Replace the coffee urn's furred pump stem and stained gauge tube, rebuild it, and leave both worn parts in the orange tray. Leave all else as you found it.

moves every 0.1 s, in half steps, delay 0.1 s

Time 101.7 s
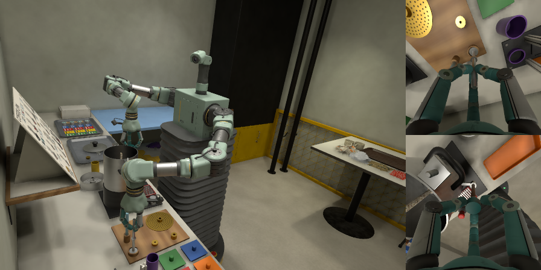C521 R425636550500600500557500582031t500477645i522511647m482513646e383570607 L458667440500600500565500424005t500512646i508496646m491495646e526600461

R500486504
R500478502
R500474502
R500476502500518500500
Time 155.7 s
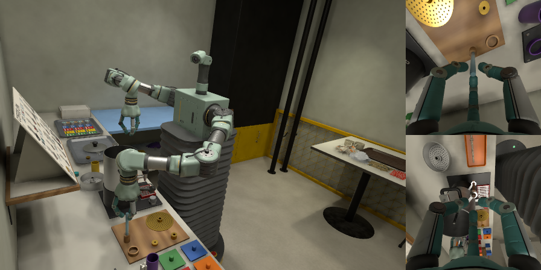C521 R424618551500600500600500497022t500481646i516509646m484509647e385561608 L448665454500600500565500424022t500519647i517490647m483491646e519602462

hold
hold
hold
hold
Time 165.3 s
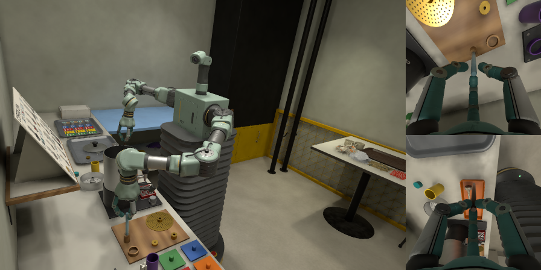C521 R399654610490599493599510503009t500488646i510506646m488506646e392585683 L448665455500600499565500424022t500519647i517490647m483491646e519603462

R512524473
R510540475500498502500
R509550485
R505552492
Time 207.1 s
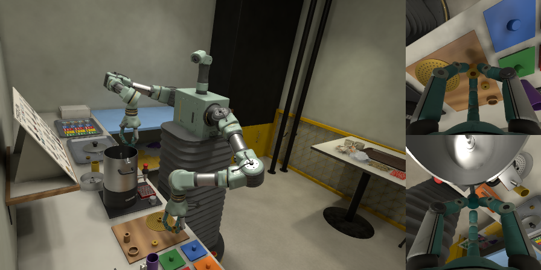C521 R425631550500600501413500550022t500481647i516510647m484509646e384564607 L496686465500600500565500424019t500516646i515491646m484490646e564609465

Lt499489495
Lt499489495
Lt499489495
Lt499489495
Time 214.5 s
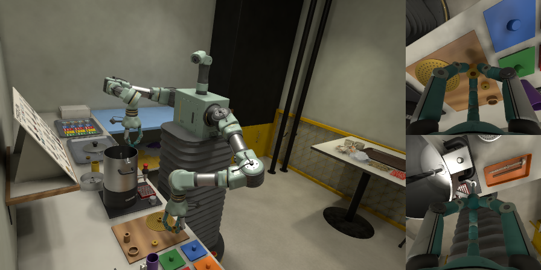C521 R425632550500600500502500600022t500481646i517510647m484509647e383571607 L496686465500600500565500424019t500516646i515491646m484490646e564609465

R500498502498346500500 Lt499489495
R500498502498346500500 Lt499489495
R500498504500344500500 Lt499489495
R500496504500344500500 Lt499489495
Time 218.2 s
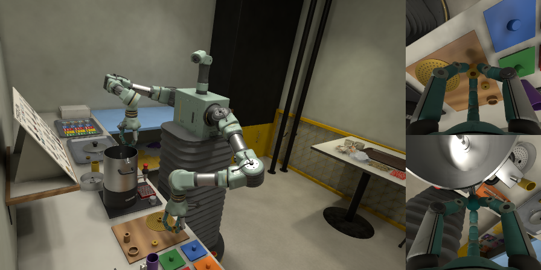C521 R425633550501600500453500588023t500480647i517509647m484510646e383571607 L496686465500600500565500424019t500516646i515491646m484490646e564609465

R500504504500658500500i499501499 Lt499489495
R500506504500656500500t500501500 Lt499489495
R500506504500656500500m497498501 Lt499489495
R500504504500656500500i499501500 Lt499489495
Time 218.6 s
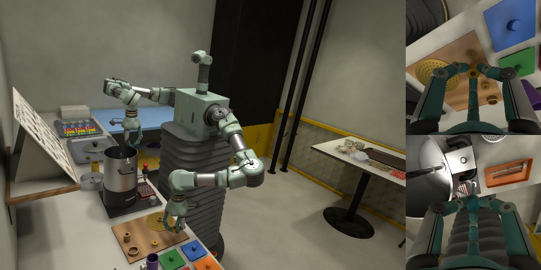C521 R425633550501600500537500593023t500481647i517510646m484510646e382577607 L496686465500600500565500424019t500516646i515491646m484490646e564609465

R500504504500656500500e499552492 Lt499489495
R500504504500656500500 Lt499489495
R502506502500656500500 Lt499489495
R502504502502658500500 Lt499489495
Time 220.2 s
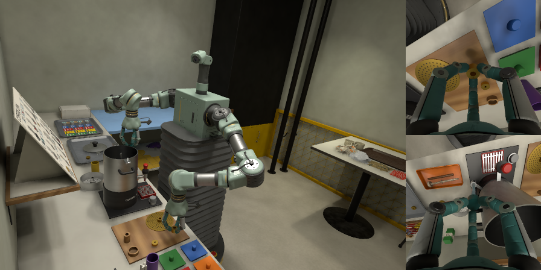C521 R425632550500600500497500400023t500481646i516510647m482508648e384598601 L495686465500600500565500424019t500516646i515491646m484490646e564609465

R500496504500378500500m501501499 Lt499489495e494494496
R500498504500362500500t500500501i501499500 Lt499489495
R500496504500356500500m500501500 Lt499489495
R500496504500354500500m500501500 Lt499489495
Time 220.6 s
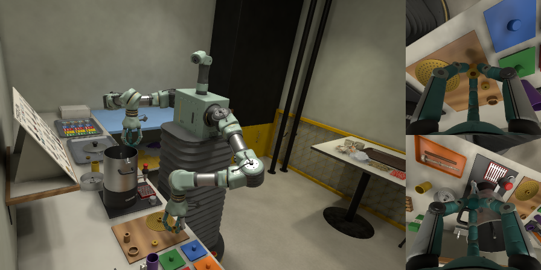C521 R425632550499600500559501419022t500481647i516510646m483509647e383591603 L495686465500600500565500424019t500516646i515491646m484491646e564608465

R500498504500352500500 Lt499489495
R500498502498352500500 Lt499489495
R500498502500352500500 Lt499489495
R500498502500352498500 Lt499489495
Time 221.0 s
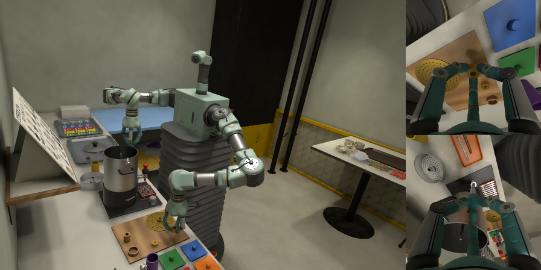C521 R425632550499600500599501488022t500481647i516510647m484509647e382584605 L496686465500600500565500424019t500516646i515491646m484491646e564608465

R500496504500354500500 Lt499489495
R500496504500364498500 Lt499489495
R500498504500378500500 Lt499489495
R500498504500414500500 Lt499489495
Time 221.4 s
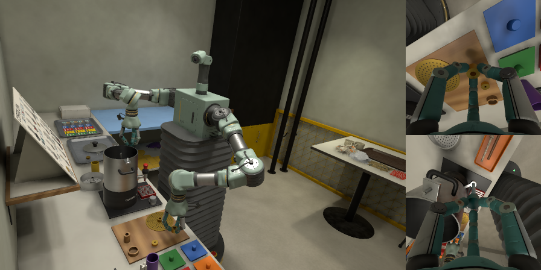C521 R425632550500600500578500562022t500481647i516510647m484509647e382577606 L496686465500600500565500424019t500516646i515491646m484491646e564608465

Lt499490495
R500498502498480500500 Lt499490495
Lt499489495
Lt499489495
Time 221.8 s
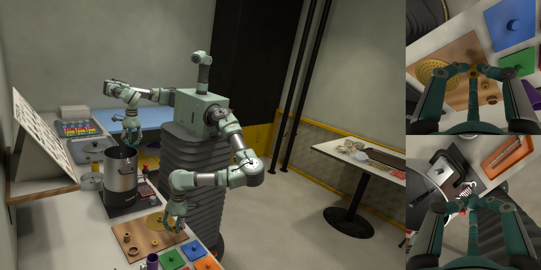C521 R425632550500600500557500582022t500481647i516510647m484509647e383576606 L496686465500600500565500424019t500517646i515491646m484491646e564608465

Lt499489495m518510490
Rt500494500i505503500m495503500 Lt499489495
Rt500492500i507503500m493504500 Lt499490495
Ri506503500 Lt499490495
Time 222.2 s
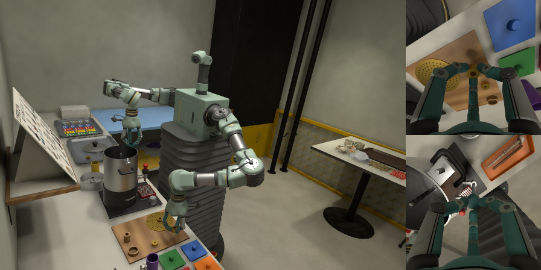C521 R425632550500600499556501583027t500479647i518511647m482511647e383576607 L496686465500600500565500424019t500516646i515491646m484490646e564608465

Rm497502500 Lt499490495
Lt499490495
Lt499490496
Lt499490496
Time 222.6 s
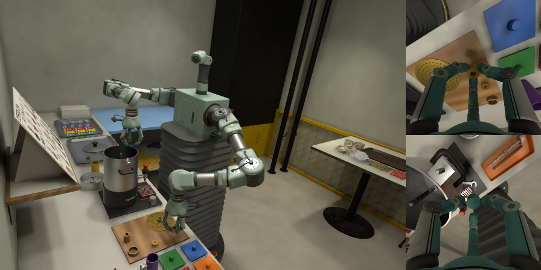C521 R425632550500600499556501583037t500473647i523513647m477513647e383576607 L496686465500600500565500424019t500516646i515491646m484490646e564608465

Lt499490496
R502500504 Lt499489495
R502508504 Lt499489495
R502516504 Lt499489495
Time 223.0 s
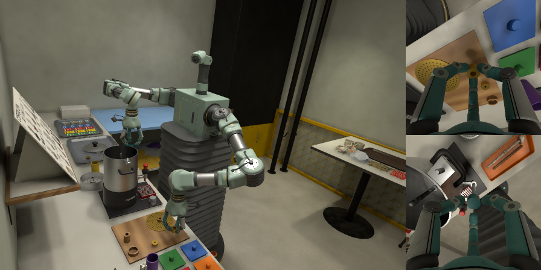C521 R425632550500600499556501583037t500473647i523513647m477513647e382576606 L496686465500600500565500424019t500516646i515491646m484490646e564608465

R500522504 Lt499489495
R500520504e500524496 Lt499489495
Lt499489495
Lt499489495
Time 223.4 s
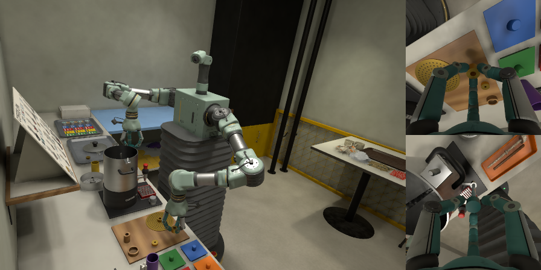C521 R425636550500600499556500583037t500473647i523513647m477513647e382579606 L496686465500600500565500424019t500516646i515491646m484490646e564608465

Lt499489495
Lt499489495
Lt499489495
Rt500504500i498499500m502499500 Lt499489495
Rt500506500i496498500m504497500 Lt499489495
Rt500506500 Lt499489495
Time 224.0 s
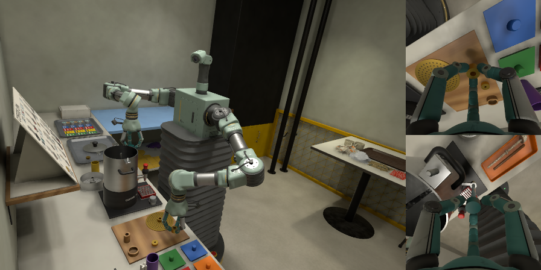C521 R425636550500600499556501583035t500475647i522513647m478513647e382580606 L496686465500600500565500424019t500516646i515491646m484490646e563608465

Rt500506500i496498500m504497500 Lt499489495
Rt500501499i496497500m505498500 Lt499489495
Ri496497500m505498500 Lt499489495
Rt500510496i490494495m510495495 Lt499489495
Rt500521491i479488487m521488487 Lt499489495
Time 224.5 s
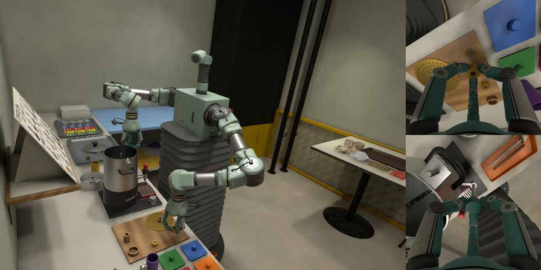C521 R425636550500600499556501583026t500478647i518510647m482510647e382580606 L496686465500600500565500424019t500516646i515491646m484490646e563608465

Rt500529484i469483477m530482477 Lt499489495
Rm530482477 Lt499489495
R502496504i470483478m530482477 Lt499489495
Rt500526485 Lt499489495
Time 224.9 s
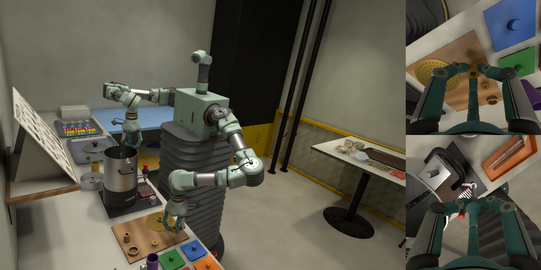C521 R425636550500600499556501583022t500482646i517509646m484510646e382580606 L495686465500600500565500424019t500516646i515491646m484490646e564608465

Lt499489495
Lt499489495
R502496504500502500500 Lt499489495
R502496504500516500500 Lt499489495
R502496504500536500500 Lt499489495
R502496504500560500500i469486478m529481477 Lt499489495m517511490
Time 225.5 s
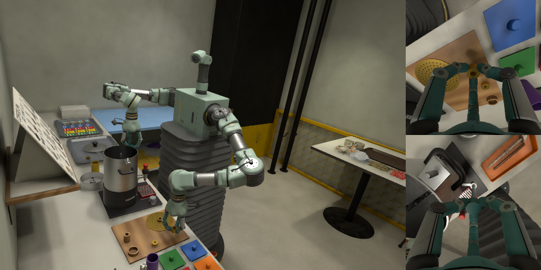C521 R425636550500600499562501579022t500482646i518508646m484511646e382580606 L495686465500600500565500424019t500516646i515491646m484490646e564608465

R502496504500576500500 Lt499489495
R500496504500586500500 Lt499489495
R500496504500590498500i467488478m527478477 Lt499489495
R500494504500592500500 Lt499489495
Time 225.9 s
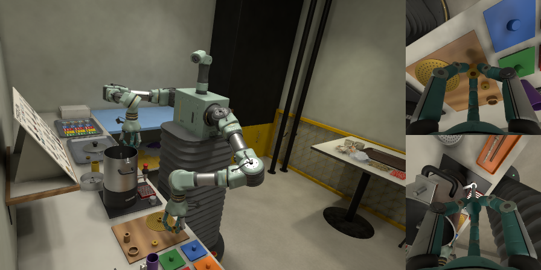C521 R425636550500600500589501545022t500482646i519508646m487513645e382584605 L496686465500600500565500424019t500516646i515491646m484491646e564608465

R500494506500592500500m524475479 Lt499489495
R500494506500586500500 Lt499489495
R500494506500578500500i465490478m522474479 Lt499489495
R501494508500556500500i463493477m519472479 Lt499489495
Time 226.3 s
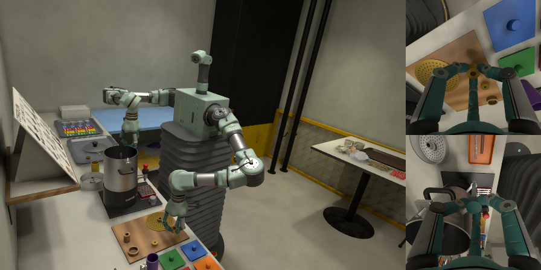C521 R425636549499600500600501500023t500482646i522504646m491515644e383587605 L496686465500600500565500424019t500516646i515491646m484491646e564608465

R501494510500534500500t501526485i461495477m517469479 Lt499489495
Rt501526486i460497477m515467480 Lt499489495
Rt501526485i459499477m514466479 Lt499489495
Rt501526485i459500477m514465479 Lt499489495
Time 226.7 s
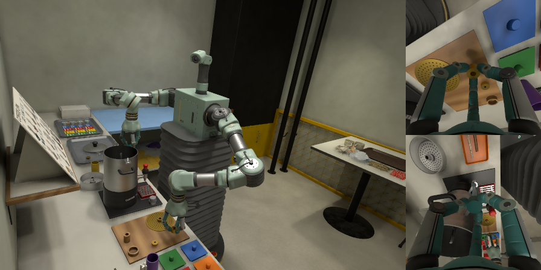C521 R425636549499600499599501488023t500482646i522503646m492516644e383588605 L495686465500600500565500424019t500516646i515491646m484491646e564608465

Rt502526485m513464479 Lt499489495
Rt501516492i472500488m513477487 L500490504t499489495
Rt500503499i495500499m502496499 L500476504t499489495
Rt500499500i501500500m499501500 L500450504t499489495
Rt500497500i501502500m497500500 L500414504t499489495m518510490
R503496508500504498500t500497499i503503500m497500499 L498378504t499489495
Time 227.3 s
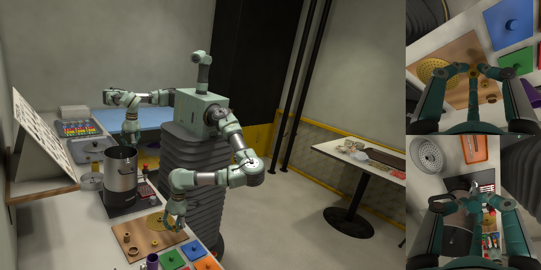C521 R425636550499600500599501487027t500479647i523502646m491519645e383588605 L495682465500600500565500424019t500516646i515491646m484491646e564605464

Rt500497499m498500499 L498350502t499489495
R500492502i502501500m499500499 L492336507t499489495
R500480502t500499500 L485328513t499489495
R498458502 L470330526500500498500t499489495
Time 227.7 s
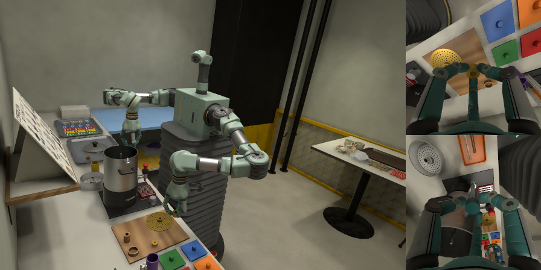C521 R425635550500600500599500485033t500476646i526505646m488519644e383588605 L495659466500600500565500424019t500516646i515491646m484490646e565596463

R496430502 L451336540t499489495
R482416503500502500500i499503500m496498501 L432352555t499489495
R452428504500506500500t500499501i498505501m493496502 L411372571t499489495
R414450505500514500500i497506501m492495502 L394396585t499489495
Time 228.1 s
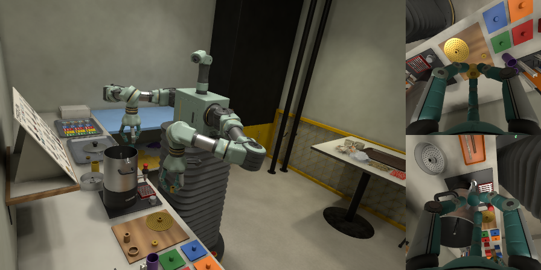C521 R424625550500600500599500485033t500476646i525506646m486518645e382580606 L487634471500600500565500424019t500516646i515491646m484490646e552587460

R374474504500528500500t500499500i498505500 L379422596t499489495
R344490504500542500500i498503500m496498501 L368446603t499489495
R328504503500552500500 L364468605t499489495
R328522505498558500500 L362482607t499489495
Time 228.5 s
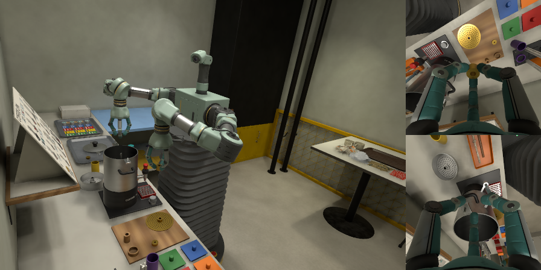C521 R404621550500600500595500469034t500475646i522512646m479513646e380576616 L467621486501600500565499424019t500516646i515491646m484490646e525582460

R342554504498560502500 L362492607t499489495
R368590504500560502500 L362496609498500500500t499489495
R408630505500560502500 L362498609t499489495
R444656504500560502500 L368498605t499489495
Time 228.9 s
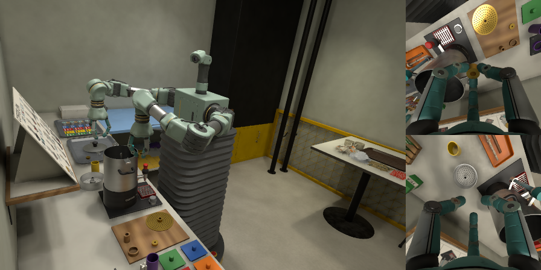C521 R378630550501600500580499440035t500475646i522512647m478513647e379584620 L444620503501600499565498424019t500516646i515491646m484490646e497580469

R476672504500558502500e508628501 L379498594t499489495
R492672503500552502500e516630497 L402502578t499489495
R502666500500538502500e522622494 L434510553t499489495
R506644500500524502500e522596494 L464516529t499489495
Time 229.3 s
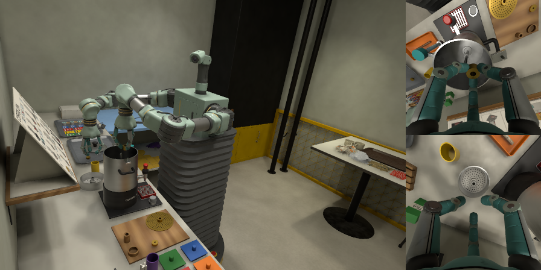C521 R373658551500600500557500418035t500475646i522512647m478513647e381604621 L425621518502600499565498424019t500516646i515491646m484490646e479579481

R508608499e519572492 Lt499489495m517511490
R506570500e513546493 Lt499489495
R504534500 Lt499489495
R502514500498500500500 L504498502t499489495
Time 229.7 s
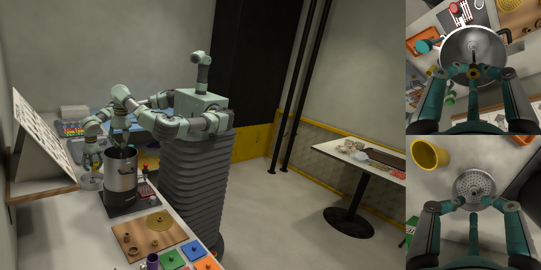C521 R373676550500600500551500414035t500475646i522512647m478513647e383613620 L421623520501600499565498424019t500516646i515491646m484491646e477581483

Lt499489495
Lt499489495
Lt499489495
Lt499489495
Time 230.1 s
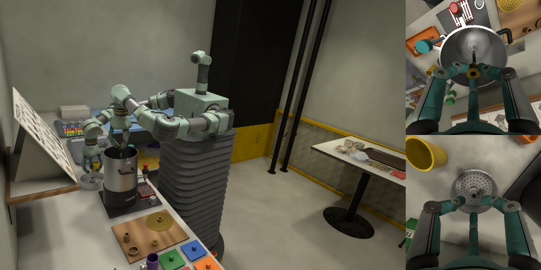C521 R373677550500600499551500414035t500475646i522512647m478513647e383614621 L421623520501600499565498424019t500516646i515491646m484491646e477581483

Lt499489495
R504496500 Lt499489495
R506494498 L506498498t499489495
Lt499489495
Lt499489495
Lt499489495
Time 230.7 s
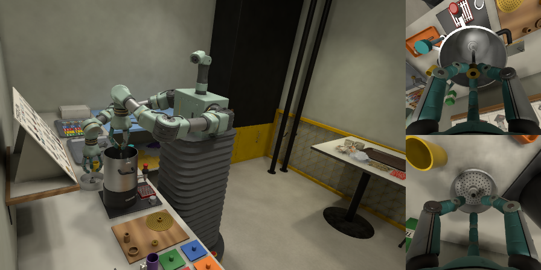C521 R374677550500600499551500414035t500475646i522512647m478513647e383613620 L422623520501600499565498424019t500516646i515491646m484491646e478581483

L504498500t499489495
Lt499489495
Ri499500500m501499500 Lt499489495
R502506500t500502500i496499499m503497499 L504504500t499489495
R502520500t500506498i491496497m509494497 L504512500t499489495
R502542502t500502500i496498499m504498499 L504522500t499489495m518510490
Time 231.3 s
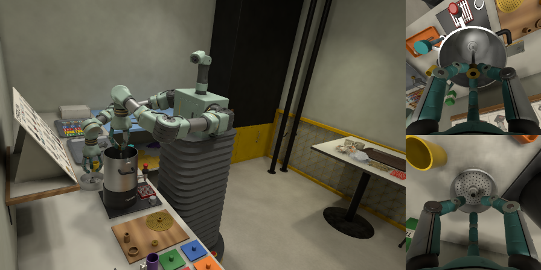C521 R373678550500600500551500414029t500477646i519511646m481511646e383614620 L422624520501600499565498424019t500516646i515491646m484491646e478582482

R502562500502500500500t500499501i502501501m498502501 L504526500t499489495
R502566500 L502526500t499489495
R504558500m496502501 L502522500t499489495
R502536502 L502514500t499489495
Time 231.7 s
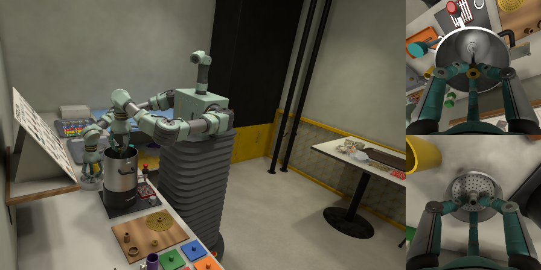C521 R373688550500600501551500414031t500476647i520512646m480512647e386619619 L422629520501600499565498424019t500516646i515491646m484490646e478585482

Lt499489495
Lt499489495
Lt499489495
L504498500t499489495
Lt499489495
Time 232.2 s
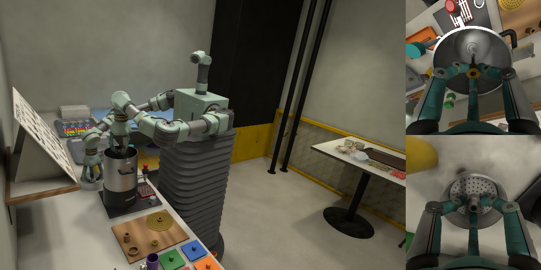C521 R373691550500600500551500414032t500476647i520512647m479512647e386621619 L422630520501600499565498424019t500516646i515491646m484490646e478586482

Rt500506500i496497500m504498500 L504500500t499488494i484507492m521513487
L504510502t498486493i483507490m523514485
Rt500506500i496497500m504498500 L504524502t498486493i482508490
Rt500506500i495497500m504497500 L504544502t498486493m521513486
Rt500506500i495498500m504497500 L502560500t498486493m521512487
